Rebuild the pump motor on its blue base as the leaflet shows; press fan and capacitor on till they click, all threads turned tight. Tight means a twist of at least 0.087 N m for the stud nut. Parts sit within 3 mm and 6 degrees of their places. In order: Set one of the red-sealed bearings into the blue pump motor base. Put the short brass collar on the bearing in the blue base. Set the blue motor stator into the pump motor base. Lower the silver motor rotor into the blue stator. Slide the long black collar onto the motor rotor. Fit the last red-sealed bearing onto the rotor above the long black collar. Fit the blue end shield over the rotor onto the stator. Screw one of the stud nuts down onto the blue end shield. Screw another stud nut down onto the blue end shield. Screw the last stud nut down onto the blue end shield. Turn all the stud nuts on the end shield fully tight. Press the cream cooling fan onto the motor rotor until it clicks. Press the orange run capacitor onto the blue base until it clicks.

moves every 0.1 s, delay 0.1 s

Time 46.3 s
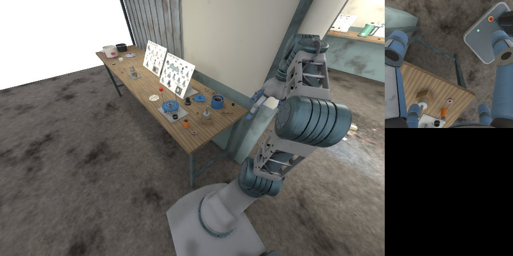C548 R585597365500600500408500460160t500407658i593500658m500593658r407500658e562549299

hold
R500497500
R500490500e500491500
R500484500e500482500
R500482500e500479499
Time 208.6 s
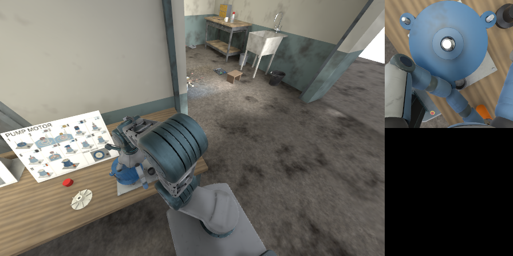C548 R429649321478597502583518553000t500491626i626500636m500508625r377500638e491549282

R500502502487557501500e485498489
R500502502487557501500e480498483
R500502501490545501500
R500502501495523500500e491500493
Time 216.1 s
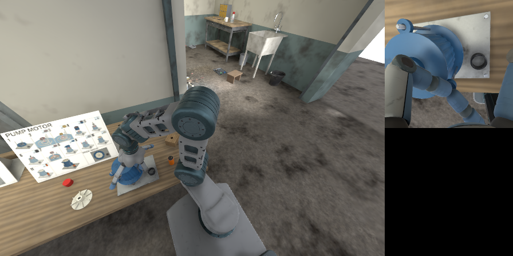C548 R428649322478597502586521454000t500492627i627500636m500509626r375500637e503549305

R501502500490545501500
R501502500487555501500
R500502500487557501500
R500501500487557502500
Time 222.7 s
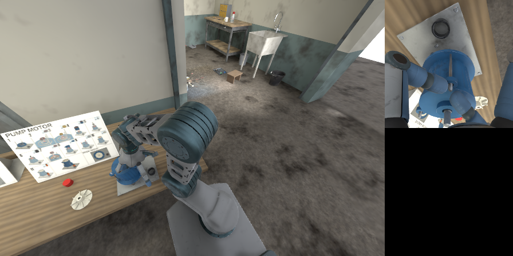C548 R429649322478597502438488422012t500485627i624500638m500515627r376500638e498549291

R500500501513444499500
R500501500513444499500
R500501499513445499500
R501501500513445499500e502500508
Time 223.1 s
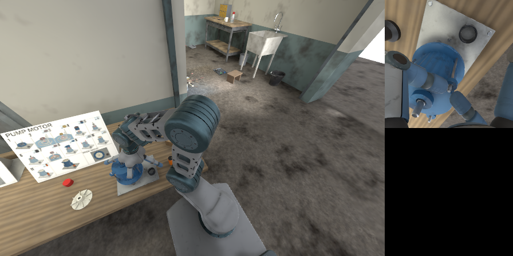C548 R429649322477597502515506401012t500485627i624500638m500515627r376500638e501549297

R500502501513444498500
R499502500513444498500e504500522
R500501500510457499500e507500524
R502500501504478500500
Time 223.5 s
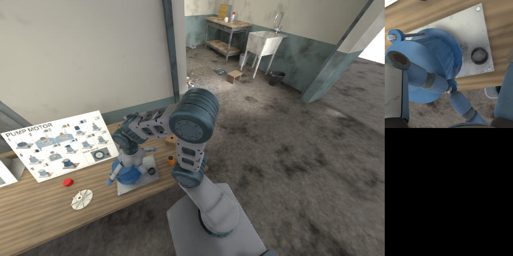C548 R429650322478598502581519444012t500485627i624500638m500515627r376500638e502548303

R500500499
hold
hold
Rt500505500m500495500
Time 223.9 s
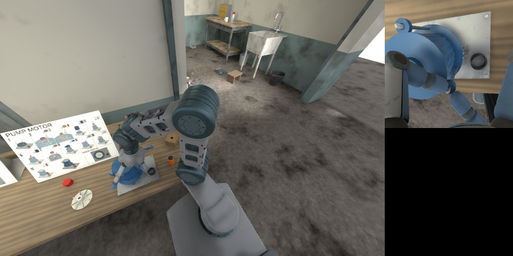C548 R429650322478598502586520454012t500485627i624500638m500515627r376500638e503548306

hold
Rt500505500
Rt500503500m500495500
Rt500499500m500495501
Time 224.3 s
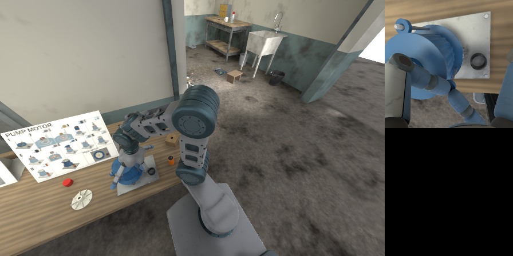C548 R429650322478597502586520454002t500489628i624500638m500511627r376500638e503548306

Rt500501499m500500499
Rt500504496i497500502m500497495r501500501
Rt500507494i493500506m500493491r505500504
Rt500508492m500489489r507500506
Rt500506495i493500505r507500506
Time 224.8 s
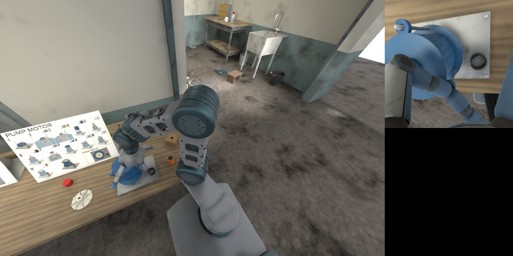C548 R429650322478597502586520454000t500492626i620500641m500509626r379500641e503548306

Rt500506496i506500494r496500496
Ri507500494m500490490r496500496
Ri509500492
Rr495500495
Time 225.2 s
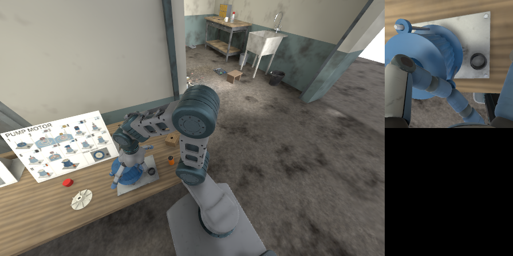C548 R429650322478597501586520454000t500492626i623500639m500509626r379500640e503548306

hold
hold
hold
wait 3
R500500500496523501500e502500506
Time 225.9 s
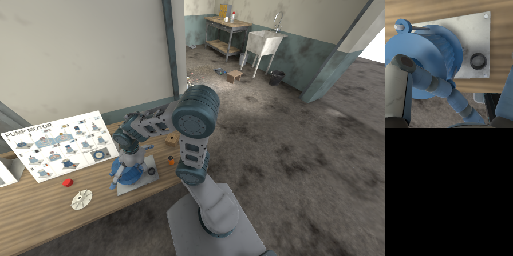C548 R429650322478597501586520454000t500492626i625500636m500509626r375500636e503548306

R501500499490545501500
R500500499487555502500
R500501500487556501500
R499501500487557501500
